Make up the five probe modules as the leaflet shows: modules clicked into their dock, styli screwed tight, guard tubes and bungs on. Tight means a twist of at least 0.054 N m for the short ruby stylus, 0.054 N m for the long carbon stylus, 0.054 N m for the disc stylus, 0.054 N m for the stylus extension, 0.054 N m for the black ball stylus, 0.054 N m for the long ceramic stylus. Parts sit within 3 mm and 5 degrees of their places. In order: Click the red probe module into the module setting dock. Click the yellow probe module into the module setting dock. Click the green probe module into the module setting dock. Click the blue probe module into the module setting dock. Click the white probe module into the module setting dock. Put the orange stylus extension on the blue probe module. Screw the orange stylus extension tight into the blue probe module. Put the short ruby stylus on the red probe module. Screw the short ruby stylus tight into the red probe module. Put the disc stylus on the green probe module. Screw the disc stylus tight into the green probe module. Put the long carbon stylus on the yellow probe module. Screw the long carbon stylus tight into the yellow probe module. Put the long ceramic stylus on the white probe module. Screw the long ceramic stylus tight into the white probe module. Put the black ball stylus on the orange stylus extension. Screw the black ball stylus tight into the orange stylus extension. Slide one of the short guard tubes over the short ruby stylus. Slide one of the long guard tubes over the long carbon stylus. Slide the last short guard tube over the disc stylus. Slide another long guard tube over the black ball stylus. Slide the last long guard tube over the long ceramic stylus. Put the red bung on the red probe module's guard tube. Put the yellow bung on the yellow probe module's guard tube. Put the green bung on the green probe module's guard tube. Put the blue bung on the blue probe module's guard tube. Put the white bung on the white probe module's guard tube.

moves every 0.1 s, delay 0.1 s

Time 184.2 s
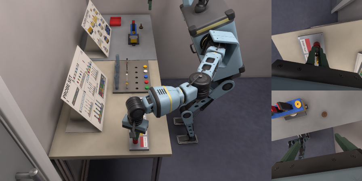C545 R529681673500600500498500600110e599638704 L500723398499600500417499555011e572666427

L500500500500535499500
L500500500500513500500
hold
hold
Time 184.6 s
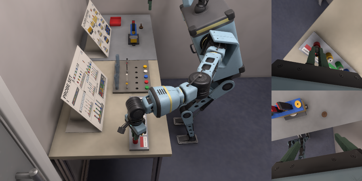C545 R529681673500600500498500600110e599638704 L500723398499600500447500585011e572665427

L500500500500475500514
L500500500500451500507
L500500500500441500500
L500500500500441500500
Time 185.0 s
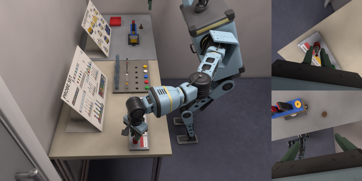C545 R529681673500600500498500600110e599638704 L500723398499600500415499553018e572665427

L500500500500440500500e500496501
L500500500500440501500
L500499500500440501500
L500500500500441500500
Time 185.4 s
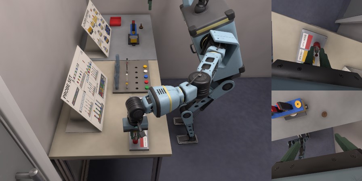C545 R529681673500600500498500600110e599638704 L500723398499600499406499467018e572664427

L500500500500441500500
L500500500500441500500
L500500500500440501500
L500500500500440501500e499497499
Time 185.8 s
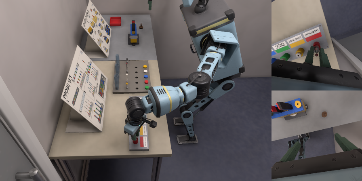C545 R529681673500600500498500600110e599638704 L500723398500600500465500406018e572665427

L500500500500440500500
L500500500500440500500
L500500500500441500500
L500500500500441500500
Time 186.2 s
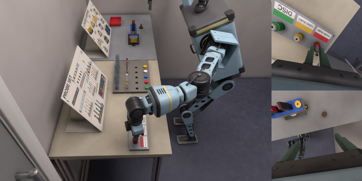C545 R529681673500600500498500600110e599638704 L500723398500600500550500414018e571664428

L500500500500440500500
L500500500500440500500e499498500
L500500500500441500500
L500500500500441500500
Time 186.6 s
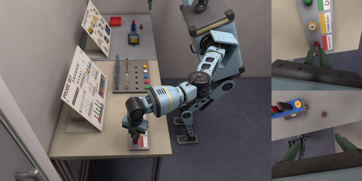C545 R529681673500600500498500600110e599639704 L500723398500600500599500484018e571664428

L500500500500440500500
L500501500500440500500
L500500500500441500500e499497500
L500500500500440500500
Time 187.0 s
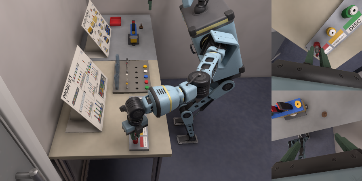C545 R529681673500600500498500600110e599638704 L500723398499600500575500566018e571664428

L500499500500440500500
L500500500500444500492
L500500500500465500500
L500500500500487500500
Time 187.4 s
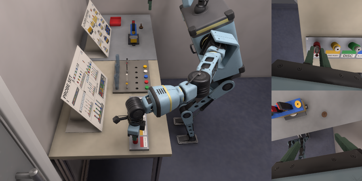C545 R529681673500600500498500600110e599638704 L500723398499600500503500600012e571663428

L500500500500498500495
hold
hold
L500500500500504500500
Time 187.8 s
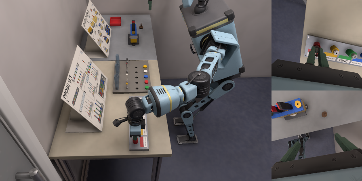C545 R529681673500600500498500600110e599638704 L500723398499600500498500600011e571663428

L500501500500525500500
L500501500500547500500e499499500
L501501500500557500500
L501501500500559500500
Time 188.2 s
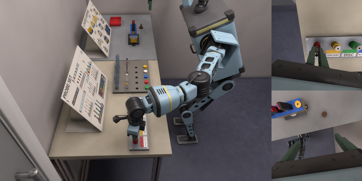C545 R529681673500600500498500600110e599638704 L500723398499600500543500590011e571663428

L500501500500560499500
L500501500500560499500
L500501500500559500500
L500501500500559500500e501498500
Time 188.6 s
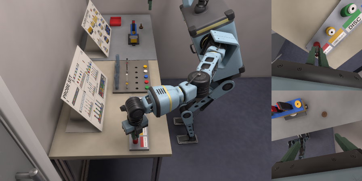C545 R529681673500600500498500600110e599638704 L500723398500600500597500524011e571664428

L500501499500560500500
L500501499500560500500
L500501499500560500500
L500501500500560500500
